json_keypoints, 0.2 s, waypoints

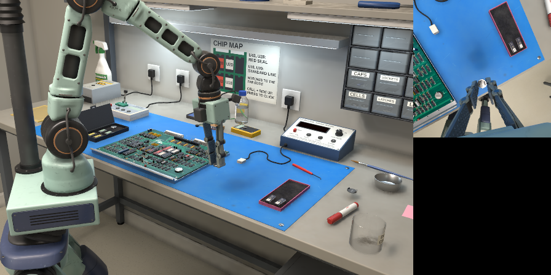R 446 -21 106, 11 -5 -99, 39 -92 9, 23. Base. Camera 84 -1146 617, 26 90 -35, 96 -28 1
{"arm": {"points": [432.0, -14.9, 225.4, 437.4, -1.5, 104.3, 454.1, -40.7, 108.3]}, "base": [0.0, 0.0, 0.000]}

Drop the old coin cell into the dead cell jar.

{"arm": {"points": [446.2, -65.4, 229.2, 466.9, -62.1, 109.9, 473.7, -94.3, 114.8]}, "base": [0.7, -0.1, 0.000]}
